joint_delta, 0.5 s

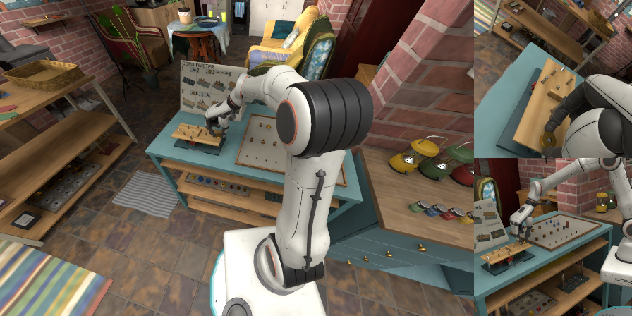R joints -6 15 101 27 57 -96, 618 183 94, 1 0 -100, 46 89 0, 9, tips 14 46 177, 27 89 179, 9 63 99, -14 58 88, -30 57 79. Torso joints 434. Base. Head -6 51. Camera 17 149 645, 62 -6 -78, -10 -100 0

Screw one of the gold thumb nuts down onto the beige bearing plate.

R500500500499500501508t506495499i496506499m500500500r500500500l500500500 E500500
